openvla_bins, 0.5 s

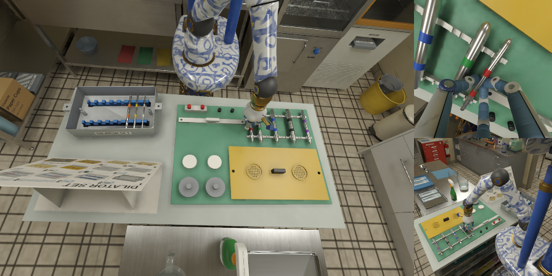R 190 -61 821, 0 41 91, -100 1 0, 6, tips 0 -16 146, 5 6 145, -7 6 144. Base. Camera 732, 8 -41 -91

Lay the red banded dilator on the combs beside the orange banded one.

119 110 92 128 128 128 0 128 128 128 128 128 128 128 128 128 128 128 128
